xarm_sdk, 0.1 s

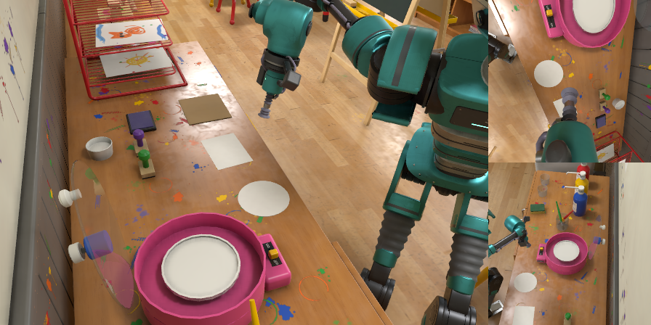R 220 -402 280, 27 -14 -95, 70 -65 30, 40. Camera 876 -131 730, -70 -34 -63, -43 90 0
arm.set_servo_cartesian([219.7, -401.6, 280.3, 162.7, -4.6, 48.4])
arm.set_gripper_position(850)

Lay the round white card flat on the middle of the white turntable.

arm.set_servo_cartesian([208.9, -409.0, 229.3, 162.8, 0.8, 47.4])
